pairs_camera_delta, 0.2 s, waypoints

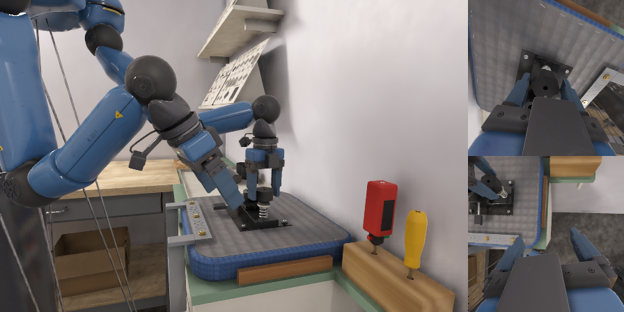R -23 65 486, 46 80 38, 46 15 -87, 94. L 81 101 715, 0 99 17, -91 7 -42, 64. Base. Camera 368, 1 -98 -17

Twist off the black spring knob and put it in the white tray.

R: position x=+0 y=+0 z=+1 | L: position x=+0 y=-1 z=+0 rotation rx=+0.0 ry=+48.3 rz=+8.4 | base forward=+0 left=+0 turn_left=+0.0
